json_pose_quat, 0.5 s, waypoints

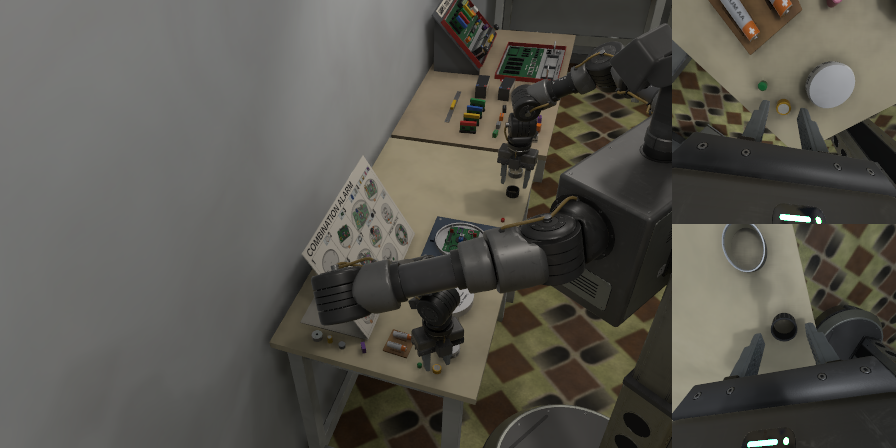R 586 -321 50, 1 0 -100, -91 -42 -1, 58. L 262 332 32, 0 0 -100, -35 -94 0, 40. Base. Camera -350 964 1227, 64 -41 -65, -60 -79 -9
{"right": {"position": [0.586, -0.321, 0.050], "rotation": [0.002, -0.843, 0.538, -0.003], "gripper": 0.058}, "left": {"position": [0.262, 0.332, 0.032], "rotation": [0.001, 0.984, -0.176, -0.001], "gripper": 0.040}, "base": [0.000, 0.000, 0.000]}

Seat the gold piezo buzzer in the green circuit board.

{"left": {"position": [0.260, 0.332, 0.017], "rotation": [0.002, 0.984, -0.176, 0.000]}}
